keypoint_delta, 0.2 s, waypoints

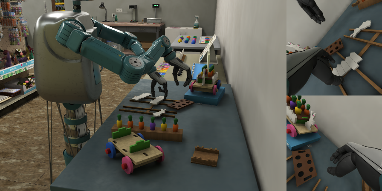R 193 400 1379, 0 100 2, 98 0 -21, 21, tips 15 29 124, 23 65 126, 6 65 125. L 92 515 1526, 0 100 0, -88 0 48, 36, tips 15 -12 125, 15 -82 125, 6 -43 74. Base. Camera 1403, 0 32 95, 100 0 0

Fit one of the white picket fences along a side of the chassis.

R500500500505500499496500501t499499500i500500500m500500500 L499514501504500498496500502t500499500i500501500m500500501 B500500500
